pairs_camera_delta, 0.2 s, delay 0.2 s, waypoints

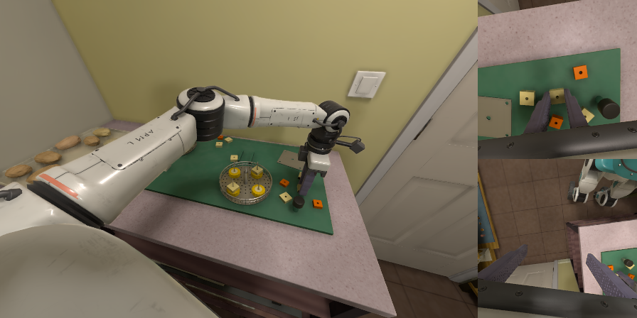R 428 107 137, 0 78 63, -85 -33 41, 128. L 220 98 546, 0 77 64, -26 61 -75, 29. Base. Head 32 39. Camera 432, 0 -78 -63

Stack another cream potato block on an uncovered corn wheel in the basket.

R: position x=+0 y=+0 z=+0 | L: position x=-10 y=-23 z=-19 rotation rx=-0.3 ry=-0.4 rz=-0.6 grip=-3 | base forward=+0 left=+0 turn_left=+0.0
